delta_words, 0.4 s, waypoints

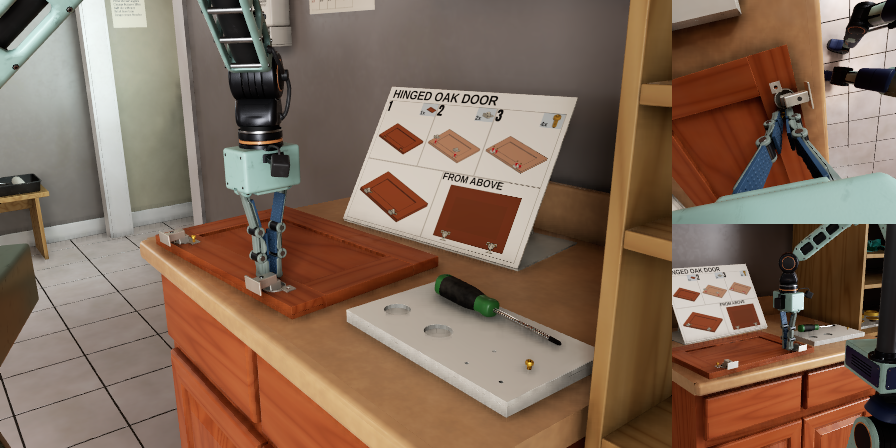R -111 334 893, 0 100 -2, -77 -1 -63, 8. Base. Camera 378, -1 29 96, 100 3 0

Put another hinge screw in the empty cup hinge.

R up 1 open 15 B500500500
